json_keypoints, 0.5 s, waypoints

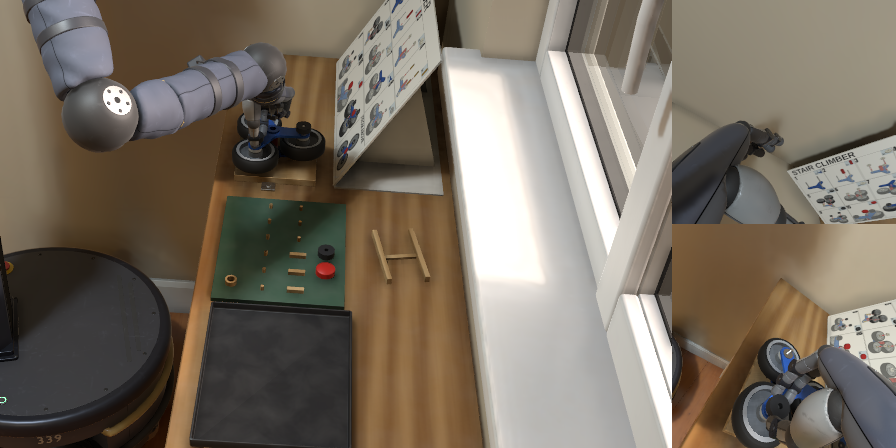R 403 -193 840, -2 2 -100, 34 94 1, 18, tips 15 28 124, 24 62 125, 7 61 125, -10 42 56, -22 42 51. L 610 -23 1313, 0 0 -100, -100 0 0, 96, tips 15 12 123, 21 -106 124, 4 -106 125, -13 -107 122, -28 -104 102. Camera 111 -1605 1815, 24 74 -63, 97 -24 8
{"right": {"points": [405.2, -195.2, 960.0, 396.0, -211.3, 839.9, 409.2, -175.1, 840.2], "thumb": [15.3, 28.1, 123.9], "index": [24.2, 61.7, 125.2], "middle": [6.5, 61.4, 124.6], "ring": [-10.0, 42.3, 56.0], "little": [-21.8, 41.8, 50.7]}, "left": {"points": [609.9, -23.2, 1432.9, 551.8, -23.1, 1313.0, 667.8, -23.0, 1312.9], "thumb": [15.0, 12.0, 123.1], "index": [21.1, -105.7, 124.2], "middle": [4.0, -106.2, 125.3], "ring": [-12.5, -106.9, 121.5], "little": [-28.1, -104.4, 102.2]}}

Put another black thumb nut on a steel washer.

{"right": {"points": [404.0, -196.2, 958.0, 392.9, -200.3, 838.0, 412.3, -186.1, 838.1], "thumb": [16.0, 41.1, 120.5], "index": [22.8, 55.5, 123.2], "middle": [6.3, 55.0, 122.1], "ring": [-10.2, 42.5, 55.9], "little": [-21.4, 41.8, 50.6]}, "left": {"points": [609.9, -23.5, 1432.2, 551.8, -23.4, 1312.3, 667.8, -23.3, 1312.2]}}
